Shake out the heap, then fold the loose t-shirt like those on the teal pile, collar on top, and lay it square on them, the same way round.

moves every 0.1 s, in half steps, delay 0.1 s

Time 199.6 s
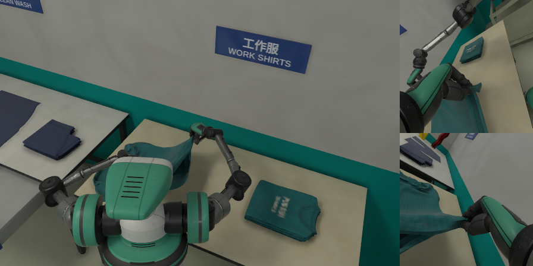C540 R496820623479591535442459570000t514537625i521553626m502550627r487547622l472549609e547794511 L454819539528596503404528495000t515461625i522449626m505451625r488453622l472451610e345793498

R467416515512504513500 L464414512501490489500
R467416515514504513500 L464416512501490487500e475472478
R464414514514504515500 L462416513501492487500e478472479
R464414514512504515500i497474487 L462414513501492487500
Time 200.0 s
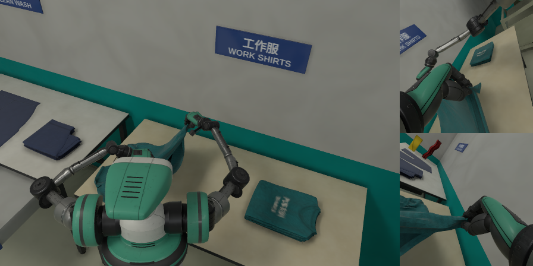C540 R489802627471585544448447567000t514537625i521553626m502550627r487547622l472549609e545790514 L447801541536593506408536488000t515461625i522449626m505451625r488453622l472451610e339788494

R467416515512504513500e483472515 L461414511499490488500
R467416515512502513500 L461416511499490490500
R469416515512502513500 L466416511501492489500
R474416511513504511500 L472416510503492489500
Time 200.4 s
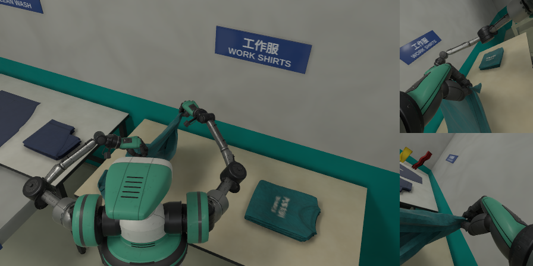C540 R481783631464577552455437563000t514537625i522553626m502550627r487547622l472549609e541785517 L439783544543590509412544482000t515461625i522449626m505451625r488453622l472451610e336784490

R481416507513504509500 L479414506503492489500
R485414504513504509500 L483414505503492489500e498476499
R485416504512504507500 L484414502503494489500e498472499
R485416504512504507500 L483416505505494488500
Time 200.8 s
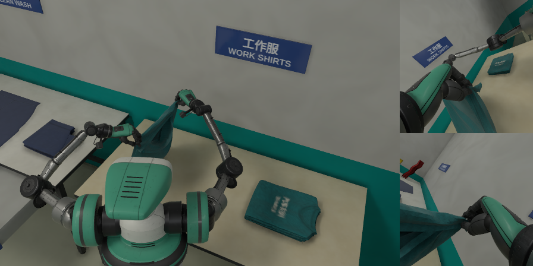C540 R476765633460570559461428558000t514537625i522553626m502550627r487547622l472549609e537780520 L434765546550586513417551478000t515461625i522449626m505451625r488453622l472451610e335779489

R485416504513504509500 L483416505505492488500
R483414505513502509500 L483416505505492488500
R485416506512502507500e475462507 L483416505505492488500
R485416504512504507500 L483414505503492489500
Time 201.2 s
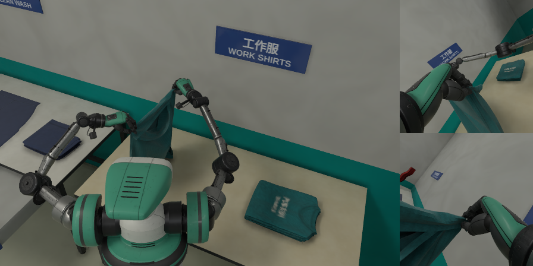C540 R473747635458562566467421552000t514537625i522553626m502550627r487547622l472549609e532774522 L430747547556581519423559476000t515461625i522449626m505451625r488453622l472451610e336774490

R485416504513504509500 L482414503503494489500
R485416504513504509500 L482414503505494488500e508468506
R485416506514504506500 L483416505505492488500
R485412504514504506500 L483416505505492488500
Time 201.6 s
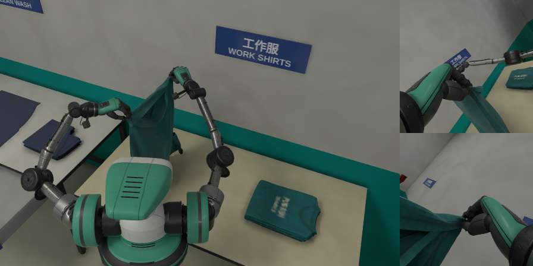C540 R469730636456553572473415546000t514537625i522553626m502550627r487548622l472549609e525766523 L426729549561576524429565474000t515461625i522449626m505451625r488453622l472451610e338769492

R483416505512504507500 L482418503503492489500
R485414506513504509500 L482416503503492489500
R485420506513504509500 L485420504505492488500
R490450503 L490450503
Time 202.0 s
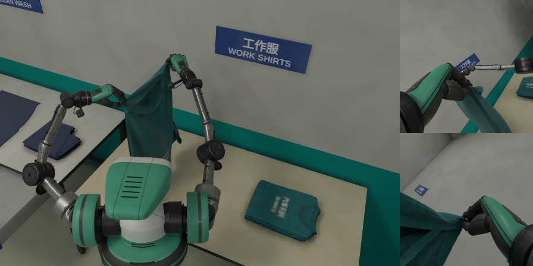C540 R466711637455544578478410538000t514537625i522553626m502550627r487548622l472549609e514756523 L423711550565570529436572472000t515461625i522449626m505451625r488453622l472451610e341762495

R496482501 L496482499
L502498499499500498500
hold
L502500499
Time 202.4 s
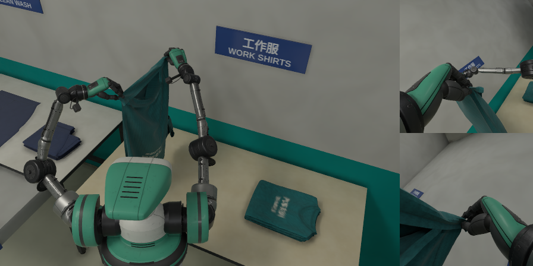C540 R465705638455541579480409536000t514537625i522553626m502550627r487548622l472549609e507750522 L422705550567567531439574472000t515461625i522449626m505451625r488453622l472451610e342760496

hold
L497498497
L499498496
hold
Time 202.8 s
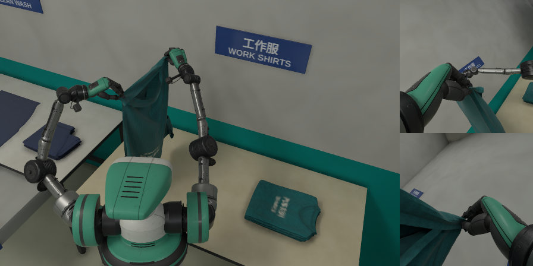C540 R465705638455541580480409535000t514537625i522553626m502550627r487548622l472549609e507750522 L422705550568567531439574472000t514461625i522449626m505451625r488453622l472451610e342760496

hold
hold
hold
L499498498
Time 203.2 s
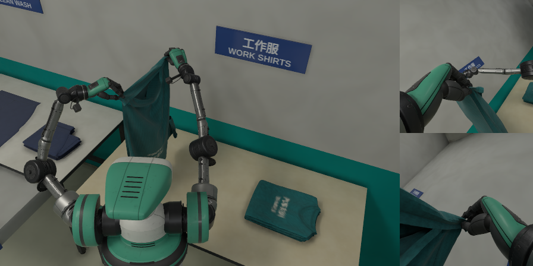C540 R465705638455541580480409536000t514537625i522553626m502550627r487548622l472549609e508750522 L422705550568567531439574472000t514461625i522449626m505451625r488453622l472451610e342760496

hold
hold
hold
hold
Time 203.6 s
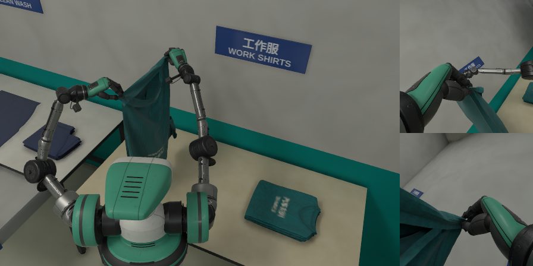C540 R465705638455541580480409536000t514537625i522553626m502550627r487548622l472549609e508750522 L422704550568567531439574472000t514461625i522449626m505451625r488453622l472451610e342760496

hold
hold
hold
hold
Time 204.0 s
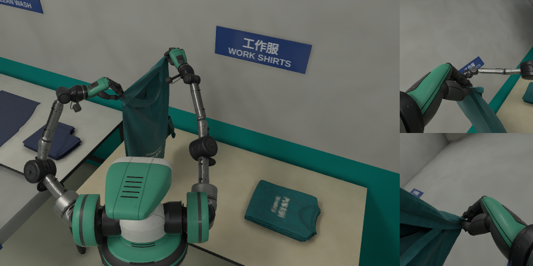C540 R465705638455541580480409536000t514537625i522553626m502550627r487548622l472549609e508750522 L422704550568567531439574472000t514461625i522449626m505451625r488453622l472451610e342760496

hold
hold
hold
hold
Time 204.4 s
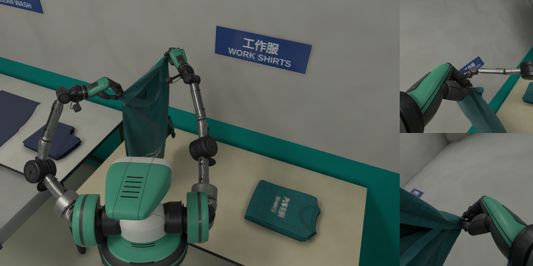C540 R465705638455541580480409536000t514537625i522553626m502550627r487548622l472549609e508750522 L422704550568567531439574472000t514461625i522449626m505451625r488453622l472451610e342760496

hold
hold
hold
hold
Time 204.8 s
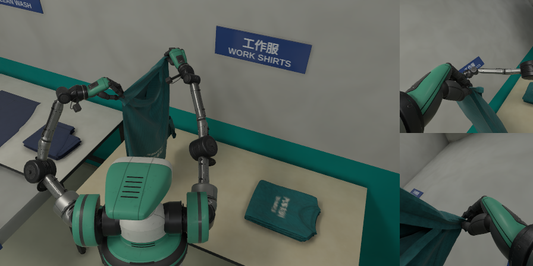C540 R465705638455541580480409536000t514537625i522553626m502550627r487548622l472549609e508750522 L422704550568567531439574472000t514461625i522449626m505451625r488453622l472451610e342760496

hold
hold
hold
hold
hold
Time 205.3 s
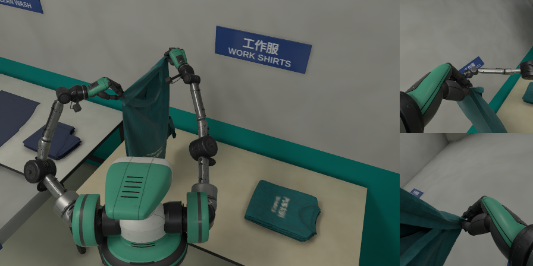C540 R465705638455541580480409536000t514537625i522553626m502550627r487548622l472549609e508750522 L422704550568567531439574472000t514461625i522449626m505451625r488453622l472451610e342760496

hold
hold
hold
R540466479507504504500 L540464481499500504500e520458505
R580434457512508507500 L583430461497500511500
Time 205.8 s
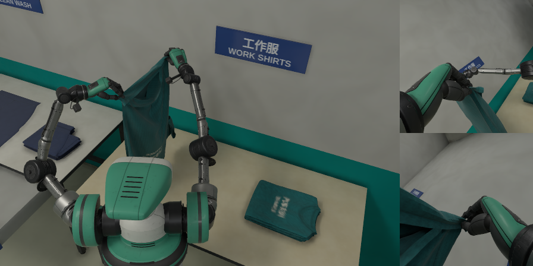C540 R465704638455540580480408535000t514537625i522553626m502550627r487548622l472549609e508750522 L422704550567567531439574471000t514461625i522449626m505451625r488453622l472451610e342760496

R607422446515510508500 L609414450495500514500
R604424447517510510500e583500479 L609416450495498512500
R565450464512508507500 L570446466496498507500
R509488489502502501500 L514486490497498505500
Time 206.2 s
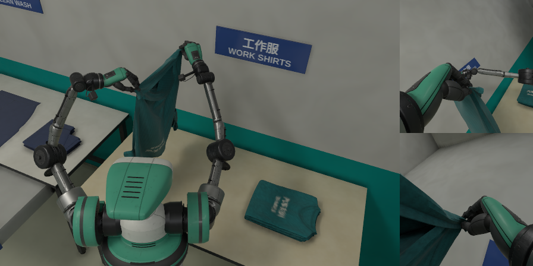C540 R486688628460528587489404525000t514537625i522553626m502550627r487548622l472549609e526752520 L443688540561574528432567469000t514461625i522449626m505451625r488453622l472451610e355742499

R425564535488492493500 L427564537487498527500
R360630572475482486500 L364628571475500552500
R382614561480486489500 L387608558477502546500e485516498
R458540522 L460538519490502517500e495498495
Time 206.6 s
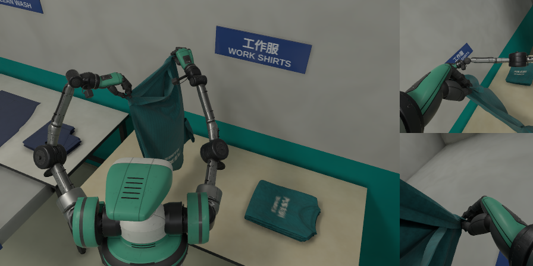C540 R469705635455539580481408535000t514537625i522553626m502550627r487548622l472549609e519754522 L427704548541589519419545462000t514461625i522449626m505451625r488453622l472451610e356742499

R572432466512508507500 L565434464513500478500e510484497
R645360423525516514500 L639364425527498449500e523476500
R625382428522514511500 L618386430523500456500e521480500
R544458471507506504500 L543458469510502483500
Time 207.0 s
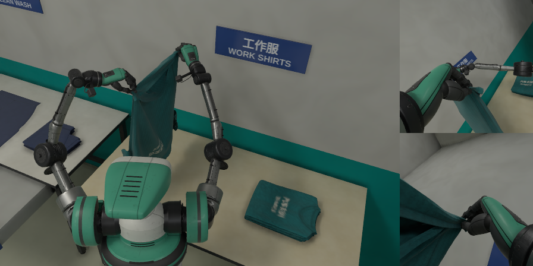C540 R484690629459529586488404526000t514537625i522553626m502550627r487548622l472549609e524753520 L441690541557578527429563467000t514461625i522449626m505451625r488453622l472451610e357739499

R428564539488492493500 L435558536489500522500
R352634582475484486500 L360632580473498551500
R373618568480486489500 L379612564476500542500
R449548524493494496500 L450544522
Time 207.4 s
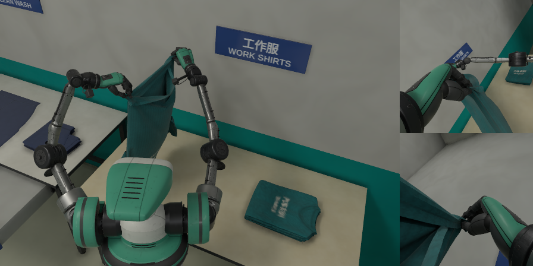C540 R469705636455540580481408535000t514537625i522553626m502550627r487548622l472549609e519754522 L426705549540590519419545462000t514461625i522449626m505451625r488453622l472451610e356741499

L506500490500502506500
hold
hold
hold
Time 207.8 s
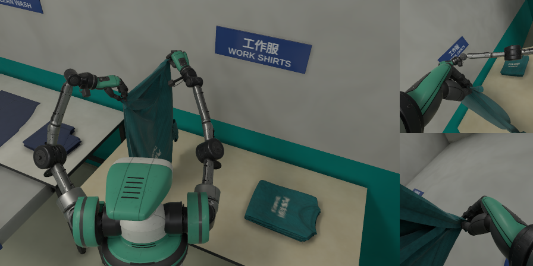C540 R468707636455540580480408535000t514537625i522553626m502550627r487548622l472549609e514755523 L426706548537591517417541462000t514461625i522449626m505451625r488453622l472451610e355742499

hold
hold
R500498500 L500498500
R503496497 L501496498
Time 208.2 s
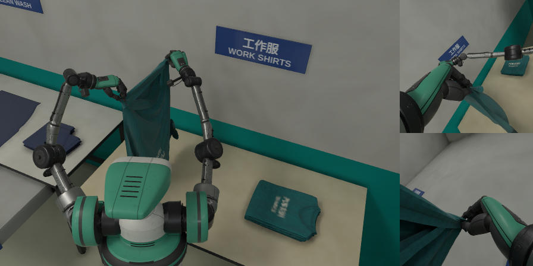C540 R466708637455541579480409536000t514537625i522553626m502550627r487548622l472549609e514755523 L423707550537591517417541462000t514461625i522449626m505451625r488453622l472451610e355742499

R500496500 L500498500
R494500502 L497500503
hold
hold
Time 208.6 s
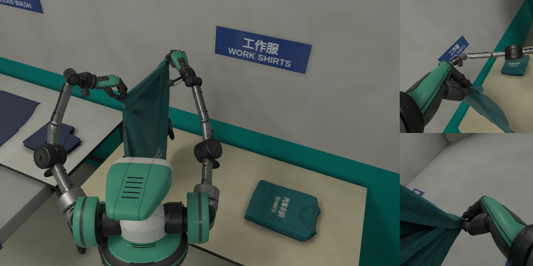C540 R466708637455541579480409535000t514537625i522553626m502550627r487548622l472549609e512754523 L424707550537591517417541462000t514461625i522449626m505451625r488453622l472451610e356742499

R502498499
hold
hold
hold
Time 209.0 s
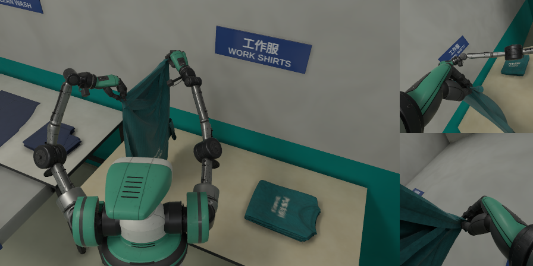C540 R466708637455541579480409535000t514537625i522553626m502550627r487548622l472549609e512755523 L424707550537591517417541462000t514461625i522449626m505451625r488453622l472451610e356742499

hold
hold
hold
hold
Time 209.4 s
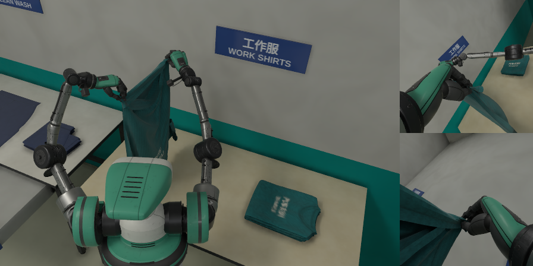C540 R466708637455541579480409535000t514537625i522553626m502550627r487548622l472549609e512755523 L423707550537591517417541462000t514461625i522449626m505451625r488453622l472451610e356742499

hold
hold
hold
hold
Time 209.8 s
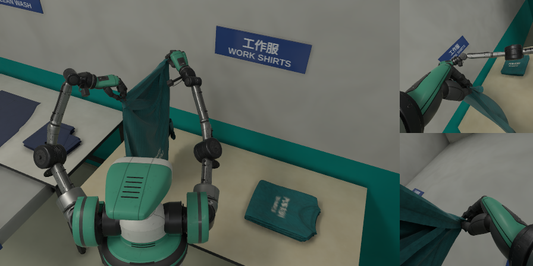C540 R466708637455541579480409535000t514537625i522553626m502550627r487548622l472549609e512755523 L424707550537591517417541462000t514461625i522449626m505451625r488453622l472451610e356742499

hold
hold
hold
hold
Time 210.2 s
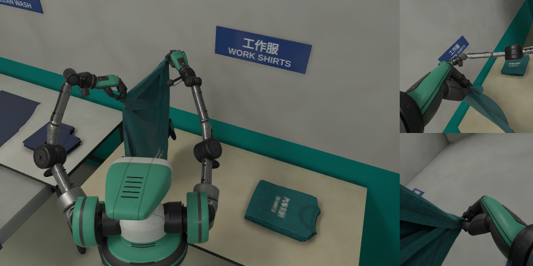C540 R466708637455541579480409535000t514537625i522553626m502550627r487548622l472549609e512755523 L424707550537591517417541462000t514461625i522449626m505451625r488453622l472451610e356742499

hold
hold
hold
hold
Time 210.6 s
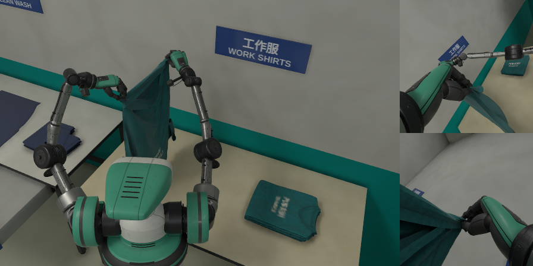C540 R466708637455541579480409535000t514537625i522553626m502550627r487548622l472549609e512755523 L424707550537591517417541462000t514461625i522449626m505451625r488453622l472451610e356742499

hold
hold
hold
hold
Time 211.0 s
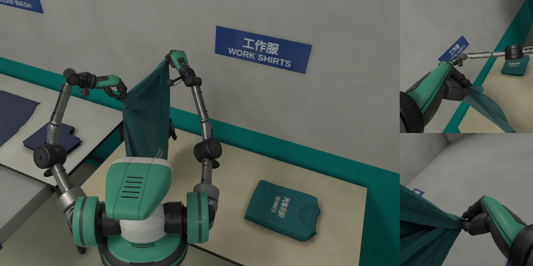C540 R466708637455541579480409535000t514537625i522553626m502550627r487548622l472549609e512755523 L424707550537591517417541462000t514461625i522449626m505451625r488453622l472451610e356742499

hold
hold
hold
hold
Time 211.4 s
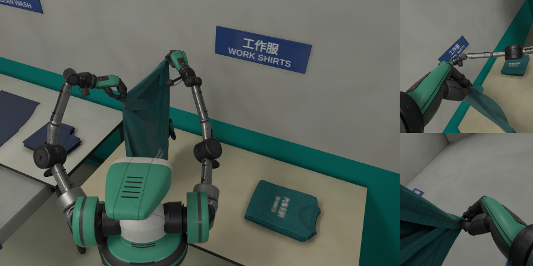C540 R466708637455541579480409535000t514537625i522553626m502550627r487548622l472549609e512755523 L424707550537591517417541462000t514461625i522449626m505451625r488453622l472451610e356742499

hold
hold
hold
hold
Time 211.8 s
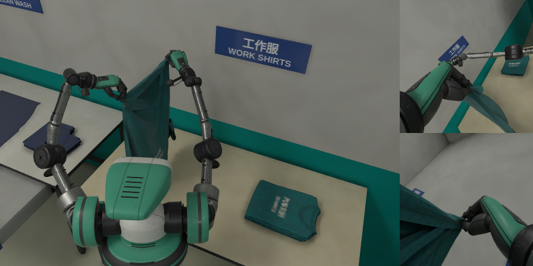C540 R466708637455541579480409535000t514537625i522553626m502550627r487548622l472549609e512755523 L424707550537591517417541462000t514461625i522449626m505451625r488453622l472451610e356742499

hold
hold
B502503500
B506510500
B511521500
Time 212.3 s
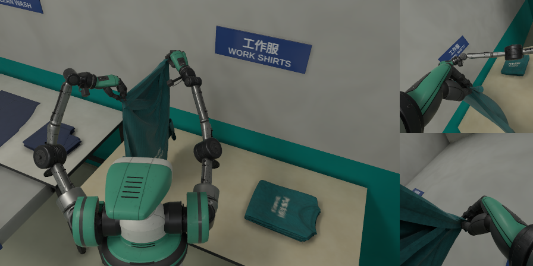C540 R466708637455541579480409535000t514537625i522553626m502550627r487548622l472549609e512755523 L424707550537591517417541462000t514461625i522449626m505451625r488453622l472451610e355742500

B517531500
B522540500
B526547500
B529553499
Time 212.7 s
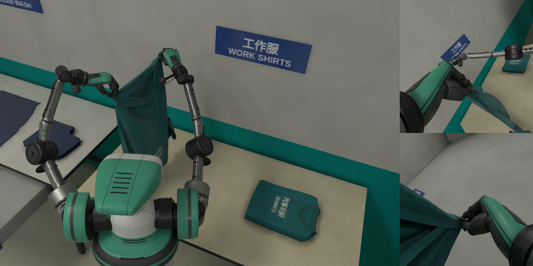C540 R454707643455540579480409535000t514537625i522553626m502550627r487548622l472549609e500755529 L412707556537591517417540462000t514461625i522449626m505451625r488453622l472451610e343742506

B531557499
B532559500
B532558500
B531555500
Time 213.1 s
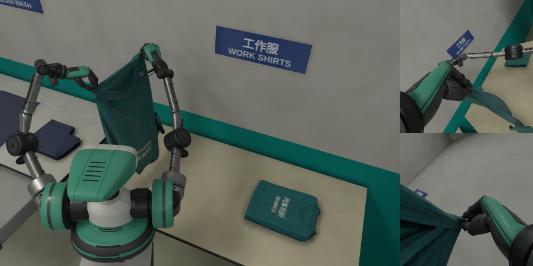C540 R430708655455541579480409535000t514537625i522553626m502550627r487548622l472549609e476755541 L387707568537591517417541462000t514461625i522449626m505451625r488453622l472451610e319742518

B528551499
L505498496 B524545499
B520536500
B515527500
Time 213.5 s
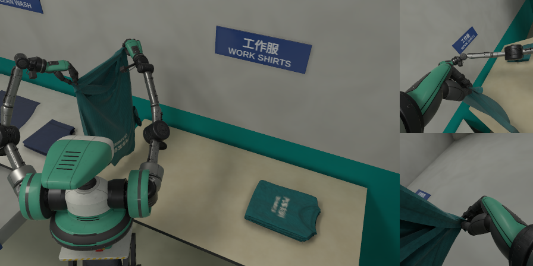C540 R407708667455541579480409536000t514537625i522553626m502550627r487548622l472549609e454755552 L364707580537591517417541462000t514461625i522449626m505451625r488453622l472451610e297742529

B509516500
hold
hold
hold
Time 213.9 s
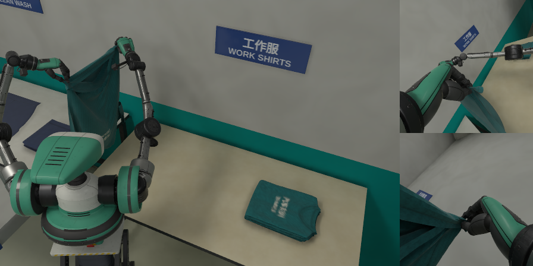C540 R398708671455541579480409536000t514537625i522553626m502550627r487548622l472549609e446755556 L355707584537591517417541462000t514461625i522449626m505451625r488453622l472451610e289743533

hold
hold
hold
hold
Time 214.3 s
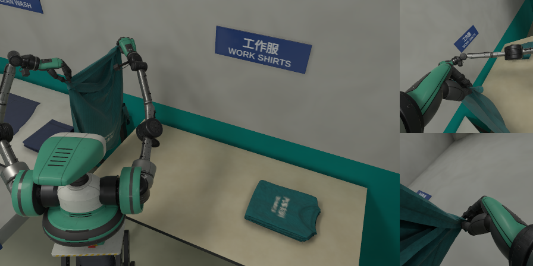C540 R400708670455541580480409535000t514537625i522553626m502550627r487548622l472549609e446755556 L357707583537591517417541462000t514461625i522449626m505451625r488453622l472451610e289742533

hold
hold
hold
hold
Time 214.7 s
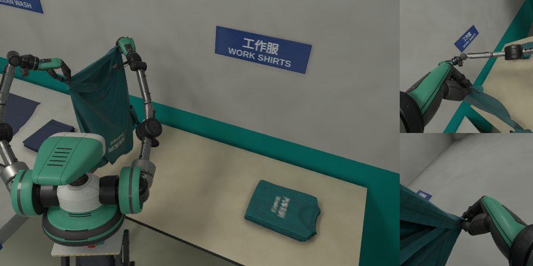C540 R400708670455541580480409535000t514537625i522553626m502550627r487548622l472549609e446755556 L357707583537591517417541462000t514461625i522449626m505451625r488453622l472451610e289743533

hold
hold
hold
hold
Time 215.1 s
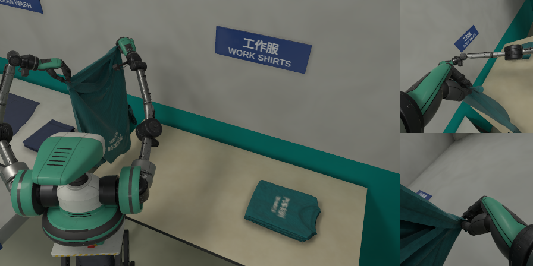C540 R400708670455541580480409535000t514537625i522553626m502550627r487548622l472549609e446755556 L357707583537591517417541462000t514461625i522449626m505451625r488453622l472451610e289743533

hold
hold
hold
hold
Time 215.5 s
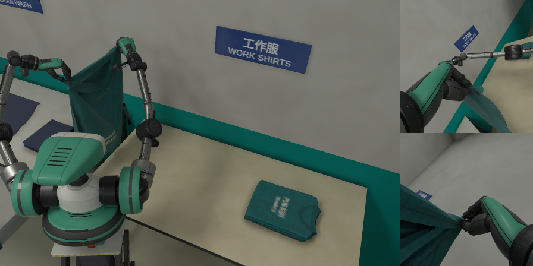C540 R400708670455541580480409535000t514537625i522553626m502550627r487548622l472549609e446755556 L357707583537591517417541462000t514461625i522449626m505451625r488453622l472451610e289743533

hold
hold
hold
hold
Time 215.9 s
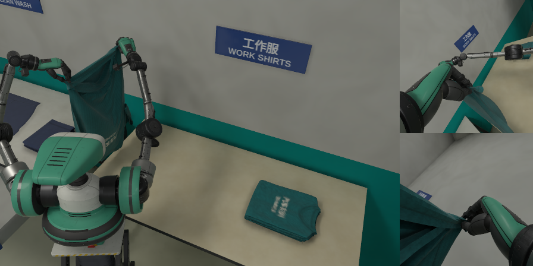C540 R400708670455541580480409535000t514537625i522553626m502550627r487548622l472549609e446755556 L357707583537591517417541462000t514461625i522449626m505451625r488453622l472451610e289743533

hold
hold
hold
hold
